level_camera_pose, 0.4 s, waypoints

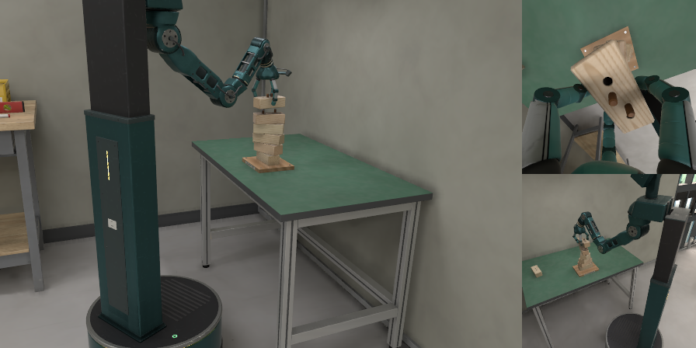R 35 307 2056, 1 100 -2, -48 -1 -88, 60, tips 0 -33 150, 43 25 153, -28 16 150. Base. Camera 598, 1 30 95, 100 -3 0
R509577764501600498452499412060t500500500i500500500m500500500 B500500500

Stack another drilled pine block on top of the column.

R509578764501600498453499412046t500511496i462478486m523486488
